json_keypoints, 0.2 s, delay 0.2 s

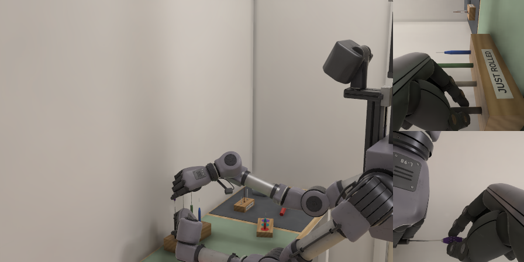R 747 94 206, 79 13 -60, 3 97 26, 0, tips 15 36 125, 21 56 126, 5 44 68, -12 41 60, -27 39 54. L 745 94 74, 82 -15 -55, 0 96 -27, 0, tips 14 -35 124, 21 -54 126, 5 -44 68, -12 -41 60, -27 -38 55. Base. Camera -328 1512 882, 55 -80 -24, -82 -57 -2
{"right": {"points": [652.5, 78.3, 278.6, 746.4, 84.8, 203.5, 747.1, 104.1, 208.7], "thumb": [14.5, 36.3, 124.6], "index": [21.2, 56.2, 126.0], "middle": [5.0, 44.3, 67.6], "ring": [-11.5, 41.2, 59.9], "little": [-27.4, 39.0, 54.1]}, "left": {"points": [646.5, 112.3, 140.0, 745.4, 103.7, 71.7, 745.5, 84.5, 77.2], "thumb": [14.0, -34.8, 124.3], "index": [21.0, -54.2, 126.0], "middle": [5.0, -43.7, 67.9], "ring": [-11.5, -40.9, 60.4], "little": [-27.3, -38.3, 54.7]}, "base": [0.0, 0.0, 0.000]}

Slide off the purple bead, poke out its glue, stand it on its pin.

{"right": {"points": [653.2, 48.8, 315.2, 747.1, 55.2, 240.1, 747.8, 74.6, 245.3], "thumb": [15.8, 43.0, 122.7], "index": [21.3, 49.8, 123.9], "middle": [5.0, 44.4, 67.6], "ring": [-11.4, 41.2, 59.8], "little": [-27.2, 39.1, 54.0]}, "left": {"points": [646.8, 112.0, 139.7, 745.6, 103.5, 71.4, 745.7, 84.3, 76.9], "thumb": [14.2, -33.8, 124.3], "index": [21.0, -55.3, 126.0], "middle": [5.0, -43.6, 68.3], "ring": [-11.4, -41.0, 60.3], "little": [-27.1, -38.4, 54.6]}, "base": [0.2, 0.1, 0.000]}
